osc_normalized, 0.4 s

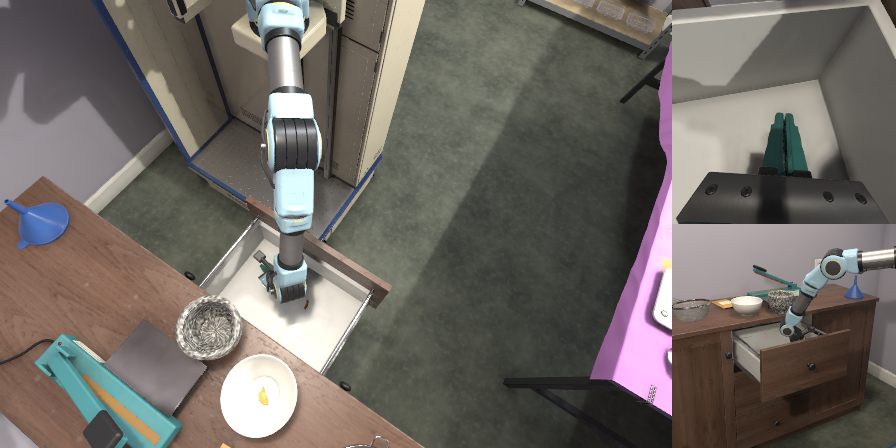R 378 -568 593, -57 17 -81, 28 96 1, 2. Camera 692 -750 1665, -18 36 -92, 84 55 5

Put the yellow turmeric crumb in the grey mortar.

[-0.008, -0.002, 0.040, -0.039, -0.093, -0.047, 0.39]
